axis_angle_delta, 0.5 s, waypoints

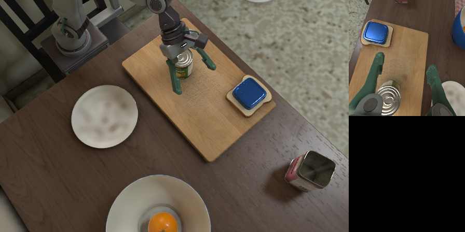R 473 157 139, 61 -3 -79, -4 -100 1, 100. Camera 731 -98 848, -28 19 -94, 64 76 -3

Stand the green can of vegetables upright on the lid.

position: -5.0 1.3 -0.2; rotation: 0.06 0.12 0.99 4.9
